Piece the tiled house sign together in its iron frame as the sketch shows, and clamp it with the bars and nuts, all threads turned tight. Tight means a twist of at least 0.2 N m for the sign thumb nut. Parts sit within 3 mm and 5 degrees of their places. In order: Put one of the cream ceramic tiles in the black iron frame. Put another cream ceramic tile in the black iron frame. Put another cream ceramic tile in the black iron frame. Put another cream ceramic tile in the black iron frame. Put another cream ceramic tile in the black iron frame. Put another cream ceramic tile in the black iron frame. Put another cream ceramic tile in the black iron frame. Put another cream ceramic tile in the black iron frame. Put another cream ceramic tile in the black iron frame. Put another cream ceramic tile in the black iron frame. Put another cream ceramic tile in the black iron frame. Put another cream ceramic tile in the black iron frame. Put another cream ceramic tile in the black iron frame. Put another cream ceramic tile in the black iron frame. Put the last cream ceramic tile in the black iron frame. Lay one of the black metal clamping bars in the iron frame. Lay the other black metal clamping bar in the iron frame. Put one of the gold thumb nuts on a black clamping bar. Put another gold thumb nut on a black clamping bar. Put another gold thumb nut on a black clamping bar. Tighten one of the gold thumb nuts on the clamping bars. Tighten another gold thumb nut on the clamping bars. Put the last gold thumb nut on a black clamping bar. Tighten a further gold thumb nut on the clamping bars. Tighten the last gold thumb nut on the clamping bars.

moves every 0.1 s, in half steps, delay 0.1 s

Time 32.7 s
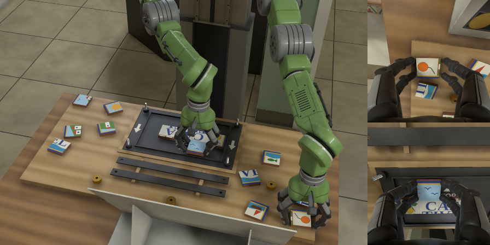C542 R507743494500600500403500523045t518470646i518531646m482531646r482470646e480679567 L571745433500600500401500515057t518536646i518464646m482464646r482536646e565664508

R498508501
R498506501 Lr500500501
hold
hold
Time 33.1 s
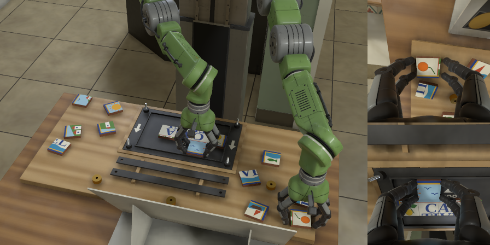C542 R507744494500600500403500523045t518470646i518531646m482531646r482470646e480679567 L571745433500600500401500515057t518536646i518464646m482464647r482536646e565664508

Rt500507498i500490498m500490498r500509498 Lt500497500i500502500m500502500r500498500
Rt500502500i500497500m500497500r500503500 L501502504500498500500t500495500i500505500m500505500r500495500
Rt500499500i500501500m500501500r500499500
Rt500499500i500501500r500499500 L499502506500500500500t500496500i500505500m500505500
R500500503t500498500i500502500m500502500r500498500 Lt500499500i500501500m500501500r500499500
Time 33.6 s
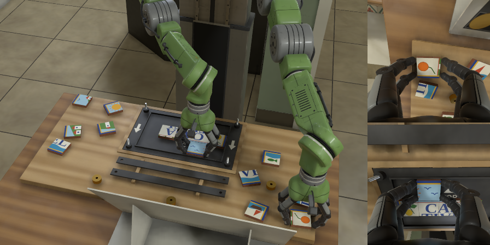C542 R507744494500600500403500523048t518469647i518533647m482532647r482468646e480679567 L571745433500600500401500514049t518532646i518467646m482466647r482534647e565664508

R500496503t500498500i500502500m500502500r500498500 L498498504t500494499i500508499m500509499r500492499
R500480503t500496500i500504500m500504500r500496500 L499478506t500488497i500517496m500517496r500483496
R494464502r500496500 L496456508t500485496i500523494m500522494r500479494
R475466503500502500500t500497500i500502500r500498500 L481458518500488500500t500485496
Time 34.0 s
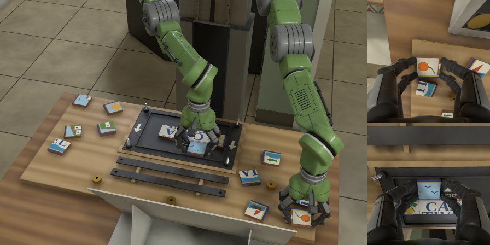C542 R507741494500600500403500523055t518465647i518536647m482535647r482465646e480678567 L571741433500600500401500514045t518530646i518469646m482469646r482530646e565664510

R450476506500504500500r500499500 L461474535500476500500t500486496i500520495m500519495r500482495
R419478506500506500500 L438482555500468500500i500519495m500518496r500483496
R394476506500506500500 L419480569500464500500t500487497i500518495m500517496
R378476507500506500500 L405480581502460499500t500488497r500484496
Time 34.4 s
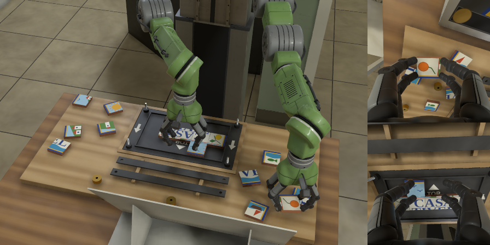C542 R491736494500600500404500527057t518464647i518536647m482536647r482464646e473678570 L560737443500600499400500493045t518530646i518469646m482469646r482530646e559672521

R371476507500506500500 L399480585502460499500m500516496
R365482506501506502500 L396482589503460500500i500517496
R366486503501506502500 L398484588501460502500
R367492505501506502500 L397490587501460502500
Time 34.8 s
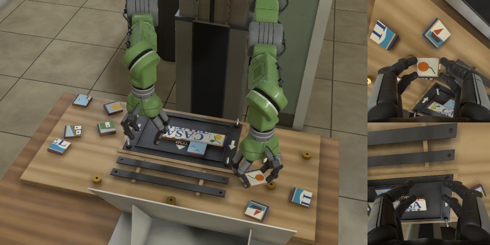C542 R464732495501600500405501531057t518464647i518536647m482536647r482464646e464676573 L538733461500600499406500465045t518530646i518469646m482469646r482530646e552680538

R367500505501506502500e458484493 L397494587503460500500e482514530
R365506506 L395496588503460500500e472518547
R365512506500504503500 L397500587501460502500e476518546
R365518506500506503500 L398506588501460502500
